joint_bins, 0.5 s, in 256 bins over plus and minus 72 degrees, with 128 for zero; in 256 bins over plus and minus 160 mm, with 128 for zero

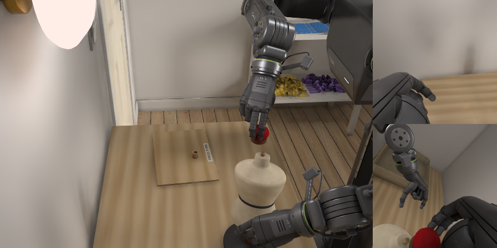R joints 104 -16 -88 73 86 -59 29, 408 291 381, 0 0 -100, 42 91 -1, 30, tips 13 17 105, 19 59 105, 5 60 106, -8 35 47, -18 35 43. L joints 56 103 -80 109 122 -19 9, 432 440 237, 17 -55 -82, -96 -29 -1, 40, tips 13 -3 105, 13 -76 106, 6 -37 62, -8 -34 55, -18 -33 50. Torso joints 792. Base. Camera 594 969 880, -3 -81 -58, -100 4 0

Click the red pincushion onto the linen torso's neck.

125 127 126 128 126 130 128 50 128 128 128 128 128 128 128 128 128 128 128 128 128 128 128 128 128 128 128 128 128 128 129 128 128 128 128 128 128 128 128 128 128 128 128 128 128 128 128 128 128 128
